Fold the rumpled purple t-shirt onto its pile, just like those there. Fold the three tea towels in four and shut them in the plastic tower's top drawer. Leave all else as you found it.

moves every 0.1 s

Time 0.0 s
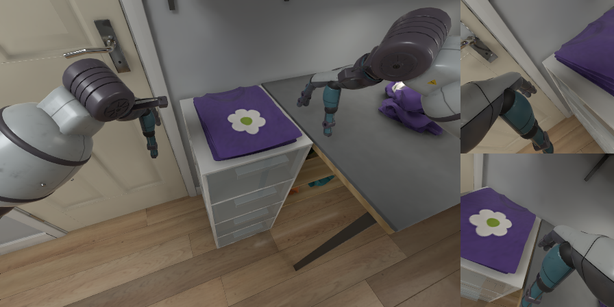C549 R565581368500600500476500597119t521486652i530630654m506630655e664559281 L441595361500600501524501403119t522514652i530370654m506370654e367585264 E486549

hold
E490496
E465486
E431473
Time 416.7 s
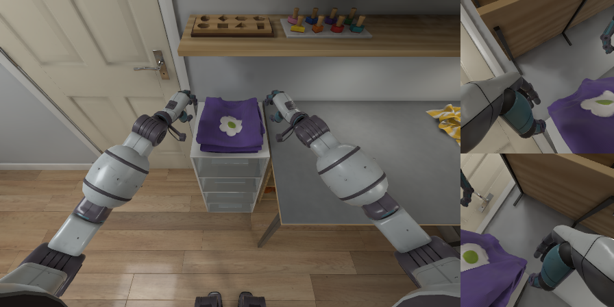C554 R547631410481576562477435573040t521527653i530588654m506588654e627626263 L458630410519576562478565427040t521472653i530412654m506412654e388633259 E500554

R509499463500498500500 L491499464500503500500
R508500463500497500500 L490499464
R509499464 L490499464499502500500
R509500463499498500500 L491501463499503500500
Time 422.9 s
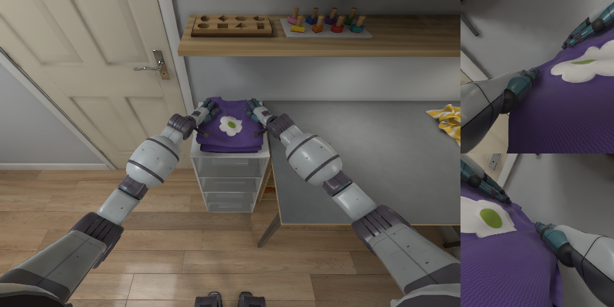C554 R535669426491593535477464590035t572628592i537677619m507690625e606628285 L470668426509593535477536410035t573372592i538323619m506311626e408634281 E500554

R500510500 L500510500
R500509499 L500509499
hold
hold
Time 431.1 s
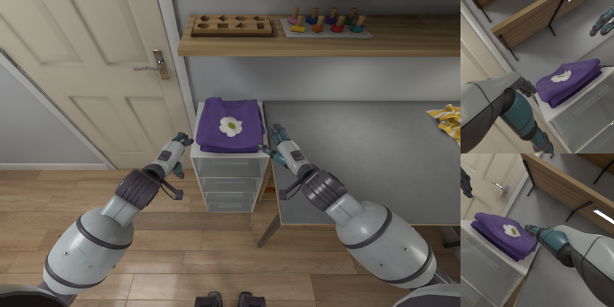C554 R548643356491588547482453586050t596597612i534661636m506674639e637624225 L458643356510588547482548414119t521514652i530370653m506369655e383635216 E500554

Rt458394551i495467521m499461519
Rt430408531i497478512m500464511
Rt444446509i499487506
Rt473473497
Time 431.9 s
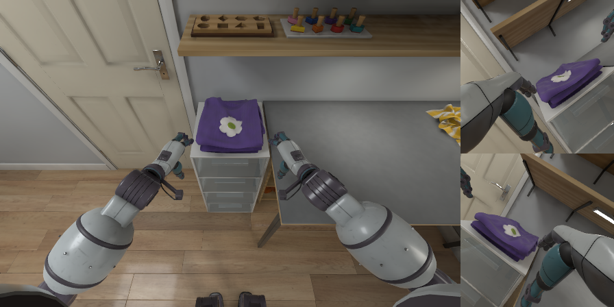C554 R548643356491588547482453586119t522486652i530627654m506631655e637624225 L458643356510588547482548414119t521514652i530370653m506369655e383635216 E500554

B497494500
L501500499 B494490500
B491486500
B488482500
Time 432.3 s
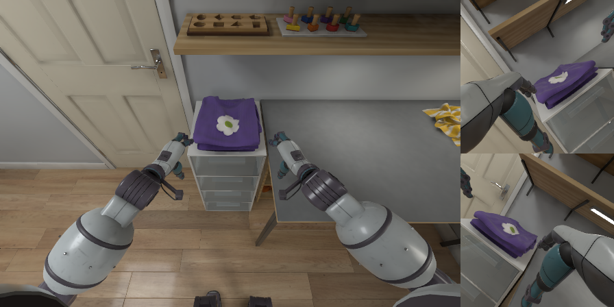C554 R548643356491588546482453586119t522486652i530625655m506631655e636624226 L458643356510588547483548414119t521514652i530370653m506369655e382635217 E500554

B486479500
B484475500
B482472500
B480469500
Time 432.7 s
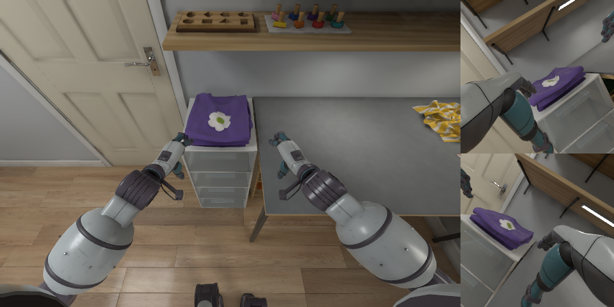C554 R548643356491588546482453586119t521486652i530625655m506631655e636624226 L458643356510588547483548414119t521514652i530370653m506369655e381635217 E500554

B479467501
B477465501
B476463500
B476462500
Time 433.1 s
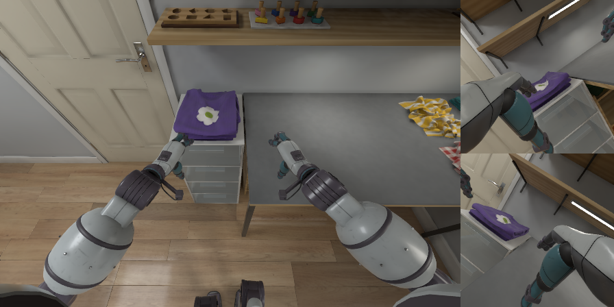C554 R548643356491588547482453586119t521486652i530625655m506631655e635624227 L458643356510588547483548414119t521514652i530370653m506369655e381635217 E500554

B475461500
B475461500
B475461500
B476462501
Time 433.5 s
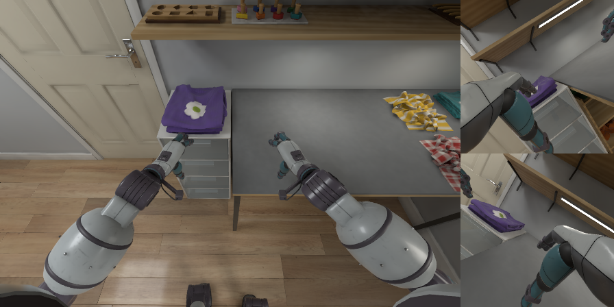C554 R548643356491588547483452586119t521486652i530625655m506631655e635624227 L458643356510588547482548414119t521514652i530370653m506369655e381635218 E500554

B476463501
B477465500
B478467500
B480469500
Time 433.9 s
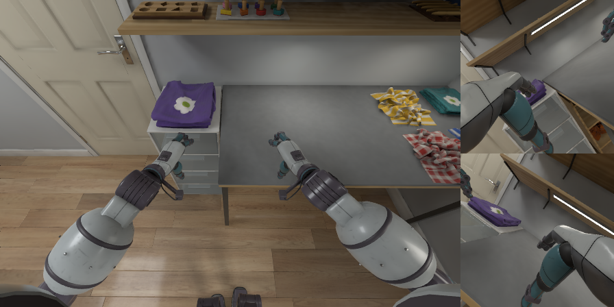C554 R548643356491588547483452586119t521486652i530625655m506631655e635624227 L458643356510588547482548414119t521514652i530370653m506369655e381635218 E500554

B482471500
B484475500
B486478500
B488482500
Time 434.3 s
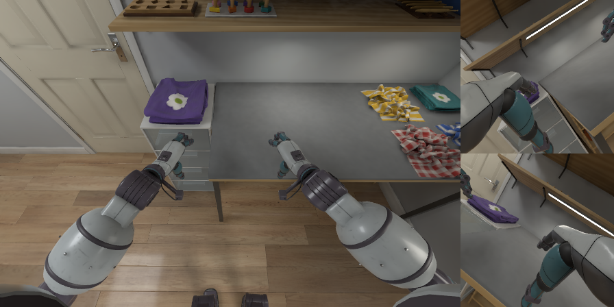C554 R548643356491588547483452586119t521486652i530625655m506631655e636624226 L458643356510588547482548414119t521514652i530370653m506369655e382635217 E500554

B491486500
B494490500
B496494500
R499500501
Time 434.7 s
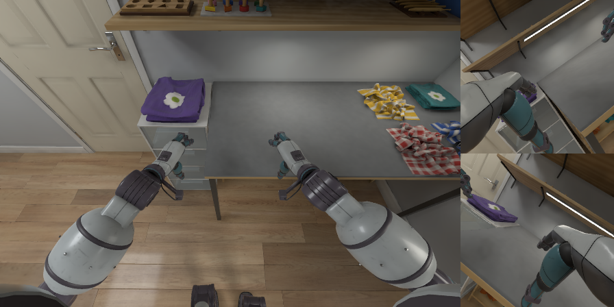C554 R548643356491588547483452586119t521486652i530625655m506631655e637624225 L457643356510588547482548414119t521514652i530370653m506369655e382635216 E500554

hold
hold
hold
hold
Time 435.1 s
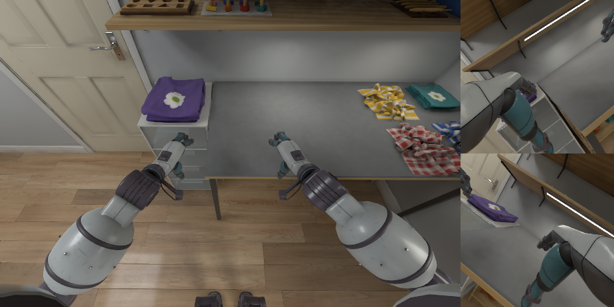C554 R548643356491588547482453586119t521486652i530625655m506631655e637624225 L458643356510588547483548414119t521514652i530370653m506369655e383635216 E500554

hold
hold
hold
hold
hold
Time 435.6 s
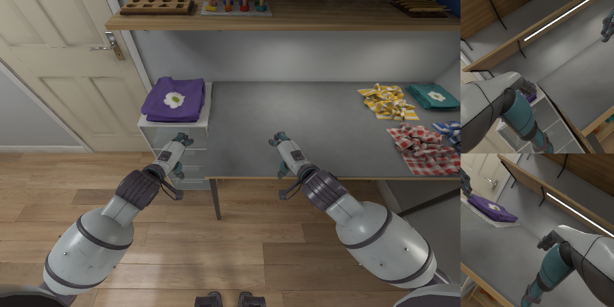C554 R548643356491588547482453586119t521486652i530625655m506631655e637624225 L458643356510588547482548414119t521514652i530370653m506369655e383635216 E500554

hold
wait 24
L489505507503499500500t500492501i500506501m500503499
L477510515507497499500t500489501i500510501m500507499
L471514518509496498500t500487501i500511501m500509500
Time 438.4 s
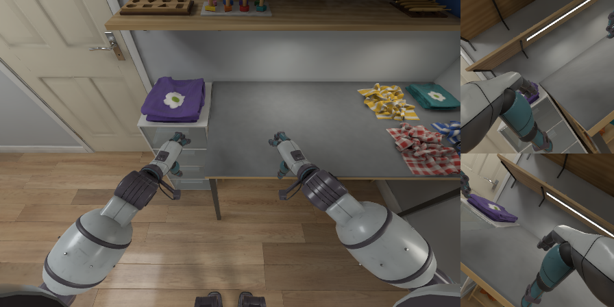C554 R548643356491588547483453586119t521486652i530625655m506631655e637624225 L453645359509586551484552416111t521507653i530377655m506373654e383635214 E500554

L472513518509496498500t500489500i500510500m500510500
L472513518509497499500t500489500i500510500m499511500
L473512519509497499500t500490500i500510500m499511500
L474514518509496499500t500489500i500510500m500511500
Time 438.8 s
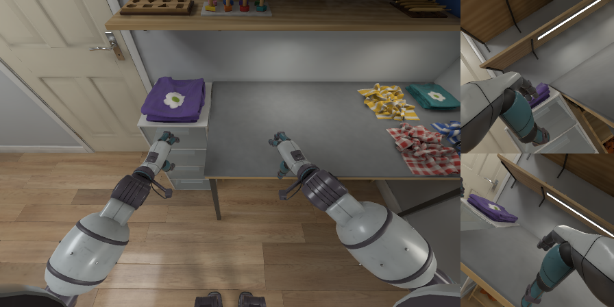C554 R548643356491588547482452586119t521486652i530625655m506631655e637624225 L441650368509578562489562423084t521492653i530390655m506387654e387636209 E500554

L477515518509496499500t500489500i500510500m500510500
L481517518510496499500t500496500i500510500m500511500
L485519519511496500500t500498500i500505500m500510500
L488522519512496500500t500498500i500504500m500505500
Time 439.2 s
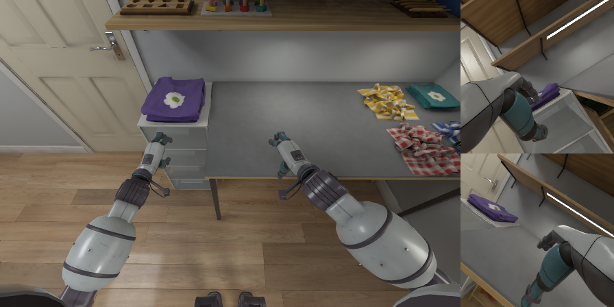C554 R548643356491588547482453586119t521486652i530625655m506631655e637624226 L432657376506569573494573432063t521484653i530402655m506400654e400643208 E500554

L490522519512496500500t500497500m500503500
L491523519512496499500t500501500i500501500m500501500
L491522520512496499500t500495500i500504500m500503500
L492521519512496499500t500499500i500501500m500501500
